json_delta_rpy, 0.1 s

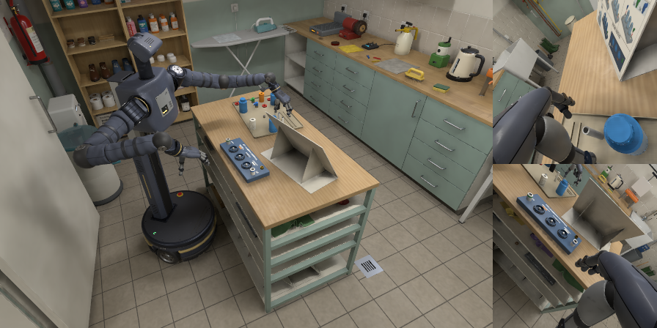R 432 -363 1093, 0 0 -100, 56 83 0, 96, tips 15 -12 123, 21 106 124, 4 106 125, -13 107 122, -28 104 102. L 674 399 966, 0 0 -100, -94 34 0, 74, tips 18 0 125, 19 -100 126, 4 -79 124, -10 -40 66, -21 -40 59. Base. Camera 994 -1260 1930, -26 73 -63, 96 29 -5

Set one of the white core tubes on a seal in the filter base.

{"left": {"grip": 1.00, "thumb": {"thumb_x": -1.5, "thumb_y": 1.1, "thumb_z": 0.0}, "index": {"index_x": 0.8, "index_y": -1.0, "index_z": -0.8}, "middle": {"middle_x": 0.7, "middle_y": -5.7, "middle_z": -0.9}}}
